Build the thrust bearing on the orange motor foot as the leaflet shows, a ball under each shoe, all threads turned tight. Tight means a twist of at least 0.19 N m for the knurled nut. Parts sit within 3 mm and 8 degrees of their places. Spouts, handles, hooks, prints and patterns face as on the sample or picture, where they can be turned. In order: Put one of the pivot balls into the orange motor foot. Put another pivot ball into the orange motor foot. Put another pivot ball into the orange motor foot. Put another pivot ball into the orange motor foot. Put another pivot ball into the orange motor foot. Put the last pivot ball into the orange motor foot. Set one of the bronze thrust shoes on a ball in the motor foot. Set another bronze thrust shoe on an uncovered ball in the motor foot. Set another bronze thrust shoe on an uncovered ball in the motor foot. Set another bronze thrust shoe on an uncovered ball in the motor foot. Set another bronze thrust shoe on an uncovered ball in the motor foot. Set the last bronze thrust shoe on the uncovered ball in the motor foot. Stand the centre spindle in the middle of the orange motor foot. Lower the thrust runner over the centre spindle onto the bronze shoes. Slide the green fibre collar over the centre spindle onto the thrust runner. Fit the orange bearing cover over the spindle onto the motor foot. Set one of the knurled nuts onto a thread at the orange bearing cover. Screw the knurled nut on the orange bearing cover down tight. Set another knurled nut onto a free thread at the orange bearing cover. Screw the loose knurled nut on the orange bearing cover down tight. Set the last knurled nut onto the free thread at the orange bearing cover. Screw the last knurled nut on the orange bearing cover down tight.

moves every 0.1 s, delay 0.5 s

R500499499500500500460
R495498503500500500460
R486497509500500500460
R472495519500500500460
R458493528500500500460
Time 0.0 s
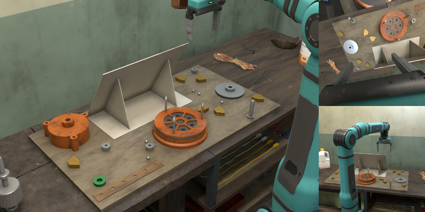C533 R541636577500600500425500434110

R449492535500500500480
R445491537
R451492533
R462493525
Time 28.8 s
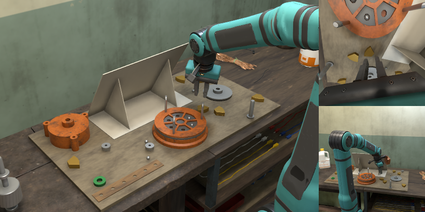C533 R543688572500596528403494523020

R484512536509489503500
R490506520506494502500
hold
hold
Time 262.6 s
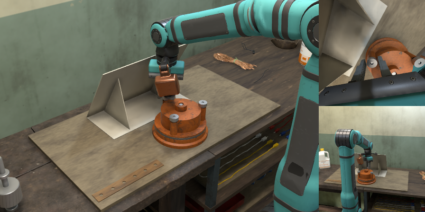C533 R511682550500600500599500490035

R500499499500541500490
R500499499500523500500
hold
hold
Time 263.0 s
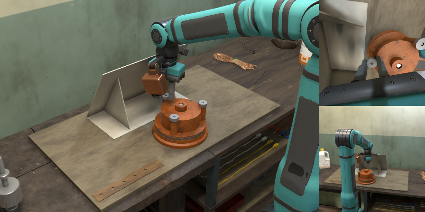C533 R511682550500600500578500438027

hold
hold
hold
hold
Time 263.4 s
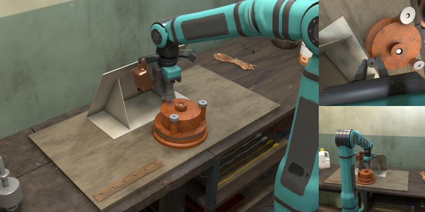C533 R511682550500600500544500410027

R499499499500481500510
R499499499500462500509
R500499500500446500500
R501498500500441500500
R501498500500440500500
R500499499500443500500
R500499499500459499500
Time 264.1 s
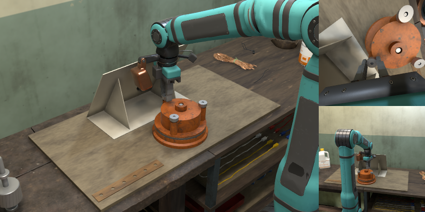C533 R511682550500600500551500414037

hold
hold
R501499500500499500500
hold
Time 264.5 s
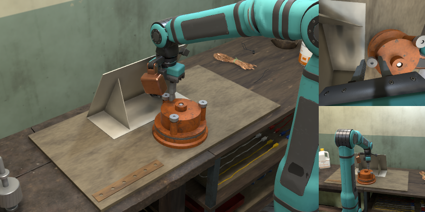C533 R511682550499600500593501464036

hold
hold
R501499499500519500483
R501499499500538500500
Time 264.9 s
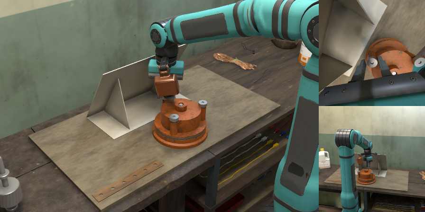C533 R510682550500600500600500490036

R500499499500554500500
R500499499500559500500
R500499499500560500500
R500499499500557500500
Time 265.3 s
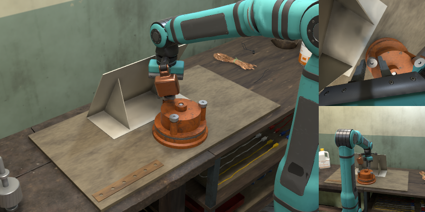C533 R511682550500600500599500490034

R500499499500541500500
hold
hold
hold
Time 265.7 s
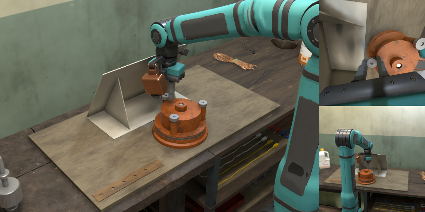C533 R511682550500600500578500437027

hold
R500499499500481500510
R500499499500462500509
R500499500500445500500
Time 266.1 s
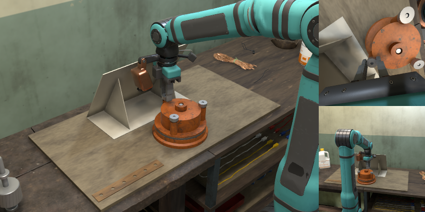C533 R511682550500600500543500410027

R500499500500441500500
R500499500500440500500
R500499499500443500500
R501499499500459500500
